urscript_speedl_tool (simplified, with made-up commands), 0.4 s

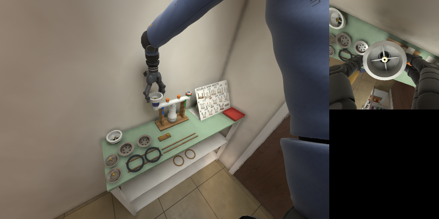R -68 403 660, 0 100 0, 66 0 75, 100, tips 0 -62 176, 15 59 178, -15 60 178. Base. Head -8 38. Camera 719, 0 62 78, 100 0 0

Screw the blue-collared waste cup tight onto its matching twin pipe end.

speedl(in_tool([0.003, 0.003, 0.001, 0.01, 0.01, 1.64]), a=5)
rq_move(119)
set_thumb([0.000, 0.036, 0.001])
set_index([0.000, -0.035, 0.000])
set_middle([0.000, -0.037, 0.002])
set_base([0.000, 0.000, 0.000])
set_head([0.00, 0.00])
